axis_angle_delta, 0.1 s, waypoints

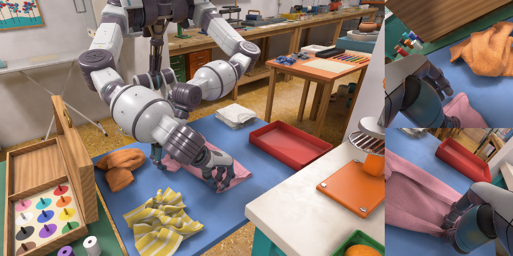R 853 -258 21, 0 1 -100, 4 100 1, 0, tips 21 53 151, 33 67 154, 5 66 153. L 655 -336 34, 0 0 -100, -33 94 0, 43, tips 22 -26 153, 30 -90 154, 6 -90 155. Base. Camera 1302 -621 585, -73 46 -51, 55 83 -5

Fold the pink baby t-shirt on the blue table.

right position: 0.1 0.0 -0.4; rotation: -0.98 0.14 0.12 0.5; thumb: 0.5 2.8 -1.3; index: -0.4 -2.1 -1.1; middle: 0.2 -0.9 -0.4
left position: -0.5 0.2 0.1; rotation: 0.00 0.16 0.99 3.0; gripper: 3.9; thumb: 0.0 -0.3 0.0; index: 0.0 0.3 0.0; middle: 0.0 0.2 -0.1
base: 0.0 0.0 0.0
